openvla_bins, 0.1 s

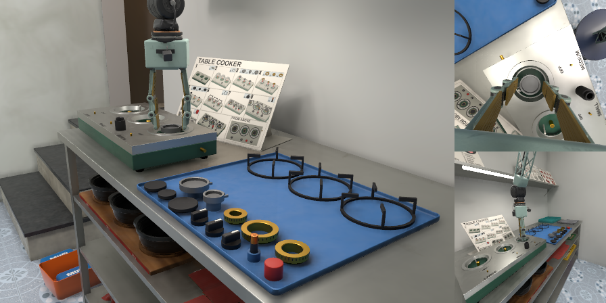R -173 -94 1321, 0 95 31, -100 -1 2, 72. Base. Camera 427, 0 -95 -30

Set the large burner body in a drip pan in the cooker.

129 123 122 128 128 128 105 128 128 128
